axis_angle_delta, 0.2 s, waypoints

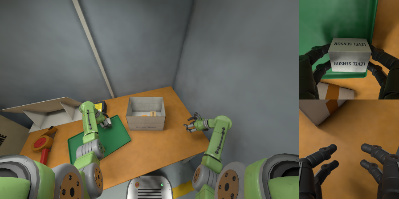R 483 -300 116, 40 41 -82, 71 -71 0, 45, tips 19 -30 146, 18 31 147, -18 31 147, -18 -30 147. L 543 367 37, 10 -20 -97, 88 47 0, 64, tips 18 41 146, 18 -39 146, -18 -39 146, -18 40 146. Base. Head 0 48. Camera 112 0 816, 67 0 -74, 0 -100 0

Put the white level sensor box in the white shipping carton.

right position: 0.0 0.0 0.0; gripper: 4.5; index: 0.0 0.1 0.0; middle: 0.0 0.0 0.0; ring: 0.0 -0.1 0.0
left position: 0.1 0.0 0.5; rotation: 0.33 -0.47 0.82 0.1; gripper: 4.9; thumb: 0.0 -1.1 -0.2; index: 0.0 1.7 -0.3; middle: 0.0 1.7 -0.3; ring: 0.0 -1.8 -0.3
base: 0.0 0.0 0.0
